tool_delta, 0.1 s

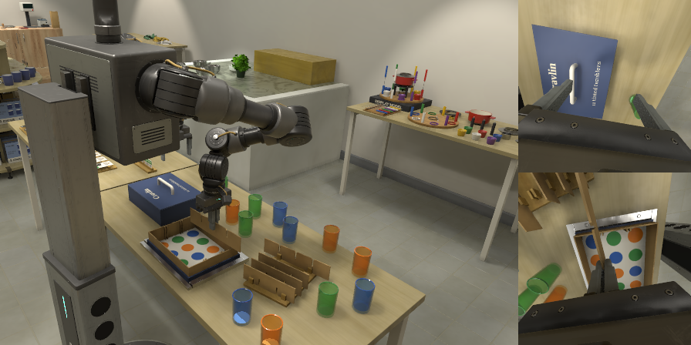R -116 712 1142, 0 100 0, -70 0 -71, 3. L -319 659 1601, 0 100 0, 79 0 62, 110. Base. Camera 1654, 2 41 91, 100 -4 0

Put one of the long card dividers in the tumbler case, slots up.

R452531502500501504497 L500500500 B500500500
